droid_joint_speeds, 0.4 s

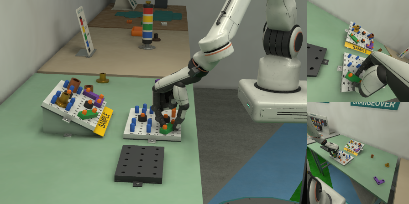R joints -50 20 117 -66 59 103, 480 306 41, 0 -1 -100, 84 -54 0, 13, tips 21 41 176, 22 87 177, 10 64 89, -15 61 80, -31 59 73. Torso joints 470. Camera 595 1799 591, -4 -95 -31, -100 3 3

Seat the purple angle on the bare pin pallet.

[0.02, -0.14, -0.01, 0.06, 0.14, -0.16, 0.88, 0.000, -0.006, 0.000, 0.000, 0.010, 0.001, 0.000, -0.005, 0.012, 0.000, -0.002, 0.009, -0.003, -0.001, 0.006, 0.000]
